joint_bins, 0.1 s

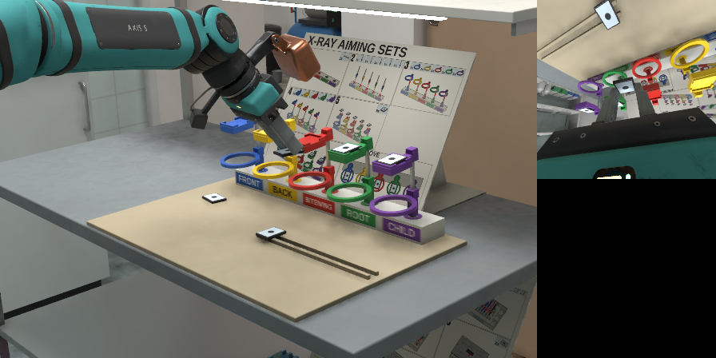R joints -39 -8 107 -26 53 41, 593 330 157, 59 3 -81, -12 99 -5, 30. Camera 92 -961 545, 32 90 -31, 94 -35 -4

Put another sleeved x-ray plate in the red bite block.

129 133 123 133 125 116 50
